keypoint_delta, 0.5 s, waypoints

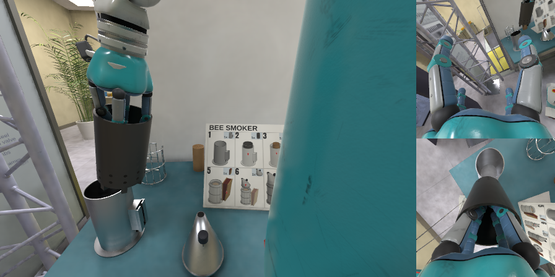R -153 78 254, -28 95 11, 91 23 35, 16, tips 0 -6 127, 15 0 129, 0 24 130, -15 0 129. L -441 -14 -332, -7 14 99, 96 -26 11, 126, tips 0 73 123, 73 0 123, 0 -73 123, -73 0 123. Base. Head -60 20. Camera 408, 0 34 94, 100 0 0

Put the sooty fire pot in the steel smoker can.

R500500500401474462600524538t500411481i580500479m500574475r421500480 L500500500 B509500500
